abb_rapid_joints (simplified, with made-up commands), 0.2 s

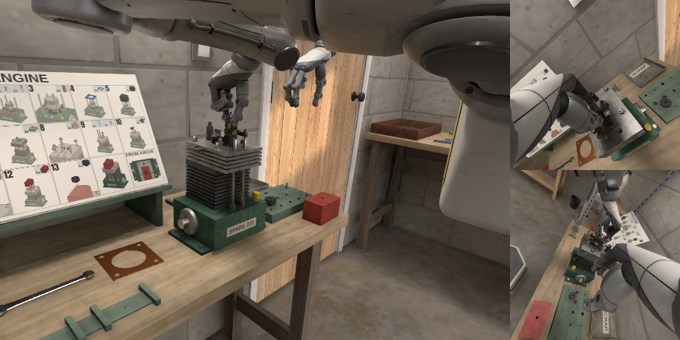R joints 85 85 -75 116 123 -54 -32, 572 -266 342, 0 1 -100, 27 96 1, 61, tips 12 12 134, 25 90 136, 7 90 136, -11 44 72. L joints 87 38 -79 118 53 -85 97, 614 -26 295, 0 -1 -100, -100 7 0, 2, tips 16 -38 134, 18 -63 135, 7 -48 68, -11 -46 61. Torso joints 696. Base. Camera 43 511 422, 64 -71 -29, -73 -68 6
T_ROB_R: MoveAbsJ [85.2,84.7,-75.4,115.7,122.7,-53.8,-32.2], v10, fine, tool0;
T_ROB_R: g_MoveTo 61.2;
T_ROB_R: Set_thumb [12.3,12.4,134.2];
T_ROB_R: Set_index [25.5,89.7,135.6];
T_ROB_R: Set_middle [7.2,89.8,135.5];
T_ROB_R: Set_ring [-10.8,43.6,71.7];
T_ROB_L: MoveAbsJ [87.0,38.3,-79.1,118.2,53.0,-85.4,96.8], v10, fine, tool0;
T_ROB_L: g_MoveTo 1.7;
T_ROB_L: Set_thumb [16.4,-37.6,133.8];
T_ROB_L: Set_index [17.5,-62.6,135.1];
T_ROB_L: Set_middle [7.3,-48.4,68.2];
T_ROB_L: Set_ring [-11.2,-46.5,60.6];
Set_torso [696.4];
Set_base [0.0,0.0,0.0];

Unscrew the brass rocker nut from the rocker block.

T_ROB_R: MoveAbsJ [85.6,84.7,-75.2,115.6,123.0,-54.2,-32.0], v20, fine, tool0;
T_ROB_R: g_MoveTo 61.5;
T_ROB_R: Set_thumb [12.4,12.1,134.2];
T_ROB_R: Set_index [25.5,89.8,135.6];
T_ROB_R: Set_ring [-10.8,43.6,71.8];
T_ROB_L: MoveAbsJ [87.9,39.1,-79.8,118.5,53.1,-83.3,94.3], v20, fine, tool0;
T_ROB_L: g_MoveTo 2.2;
T_ROB_L: Set_thumb [16.4,-36.6,133.8];
T_ROB_L: Set_index [17.5,-63.6,135.1];
T_ROB_L: Set_middle [7.2,-48.5,68.8];
T_ROB_L: Set_ring [-11.2,-46.2,61.3];
Set_torso [692.4];
Set_base [0.0,-0.1,0.0];
